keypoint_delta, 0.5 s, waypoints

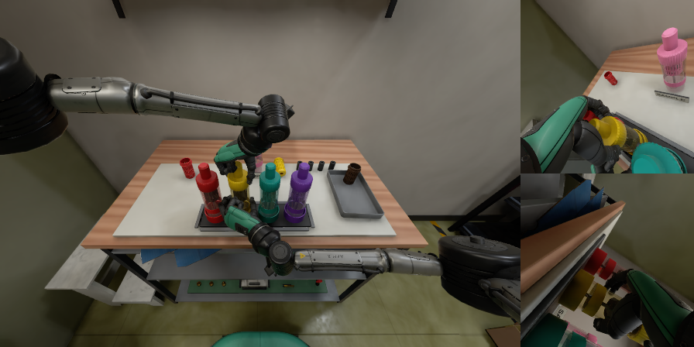R -61 422 346, -1 12 99, -100 0 -1, 50, tips 16 14 124, 24 78 125, 7 78 125, -10 43 56, -22 42 51. L -59 323 352, 0 100 1, 85 0 -53, 50, tips 15 -13 124, 25 -77 125, 7 -80 125, -10 -43 57, -22 -42 51. Base. Head 0 38. Camera 520, 0 67 74, 100 0 0

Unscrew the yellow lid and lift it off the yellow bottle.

R499500501486501500515501501t503545485i498477495m499479494r500500500l501499500 L501494500489499510510499485t504456486i497523494m499525492r500500500l500500500 B500500500
